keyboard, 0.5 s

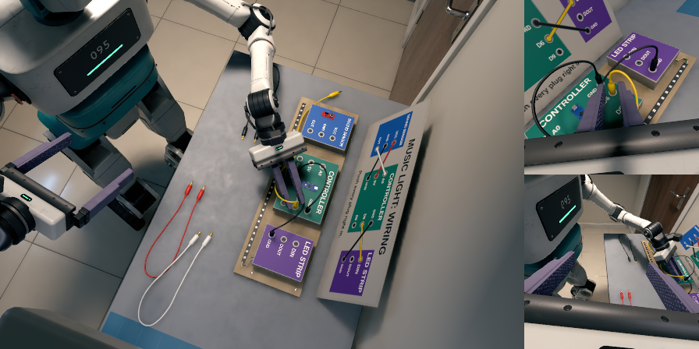R -295 714 297, 42 49 76, 86 4 -50, 128. L 99 1005 306, 33 61 -72, -91 0 -41, 23. Camera 1071, 2 94 35, 100 -2 0

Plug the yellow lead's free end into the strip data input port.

L> a1 r29 w32
